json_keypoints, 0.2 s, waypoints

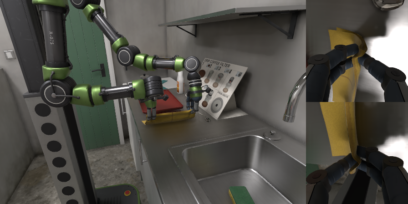R 344 -92 65, -1 31 -95, 5 -95 -31, 0, tips 0 -7 146, 12 4 147, -12 4 147. L 564 -80 65, -2 30 -95, 5 -95 -30, 0, tips 0 6 146, 12 -6 147, -12 -7 147. Base. Camera 261 -886 453, 12 92 -36, 99 -15 -6
{"right": {"points": [345.5, -129.2, 179.0, 343.5, -82.5, 68.0, 344.6, -101.5, 61.8], "thumb": [0.0, -7.4, 145.8], "index": [11.5, 4.2, 147.4], "middle": [-11.5, 3.9, 146.9]}, "left": {"points": [566.3, -116.1, 179.3, 564.3, -89.2, 61.9, 563.2, -70.2, 68.0], "thumb": [0.0, 5.6, 145.9], "index": [11.5, -5.7, 146.9], "middle": [-11.5, -7.0, 147.3]}, "base": [0.0, 0.0, 0.000]}

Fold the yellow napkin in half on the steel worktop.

{"right": {"points": [348.0, -161.7, 161.7, 346.3, -128.7, 45.9, 347.4, -148.3, 42.0], "thumb": [0.0, 4.0, 140.7], "index": [11.5, -4.9, 143.4], "middle": [-11.5, -3.2, 143.7]}, "left": {"points": [567.6, -148.6, 161.4, 566.7, -135.7, 41.6, 565.6, -116.1, 45.4], "thumb": [0.0, -4.7, 141.1], "index": [11.5, 1.9, 143.8], "middle": [-11.5, 1.8, 143.5]}, "base": [0.0, -0.2, 0.000]}
